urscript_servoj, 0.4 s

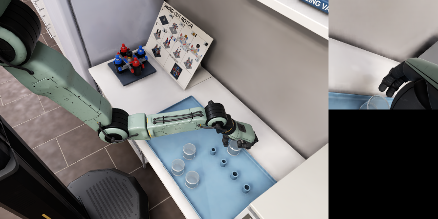R joints 32 18 82 0 -62 1, 624 -322 68, 1 -1 -100, 84 -54 1, 63, tips 19 15 149, 31 98 150, 8 98 150, -13 48 79. Torso joints 684. Base. Camera 91 -565 949, 36 51 -79, 81 -59 -2
servoj([0.5637, 0.3187, 1.4263, -0.0059, -1.0852, 0.0102])
rq_move(115)
set_thumb([0.019, 0.015, 0.149])
set_index([0.031, 0.098, 0.150])
set_middle([0.008, 0.098, 0.150])
set_ring([-0.013, 0.048, 0.079])
set_torso([0.684])
set_base([0.000, 0.000, 0.0000])

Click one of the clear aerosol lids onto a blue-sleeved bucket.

servoj([0.5623, 0.3171, 1.3861, -0.0074, -1.0407, 0.0126])
rq_move(114)
